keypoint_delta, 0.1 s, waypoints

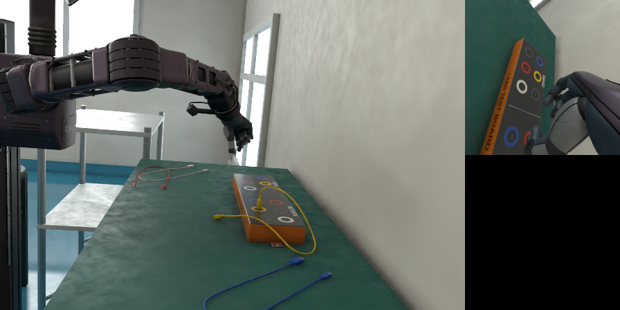R 32 209 1071, 26 96 -9, 33 0 94, 18, tips 14 18 91, 15 61 92, 5 36 62, -8 33 54, -18 33 49. Base. Camera 376, 2 20 98, 100 -9 0

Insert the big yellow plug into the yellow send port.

R507505487477505505482505503t500500500i500500500m499500499r500500500l500500500 B501500500
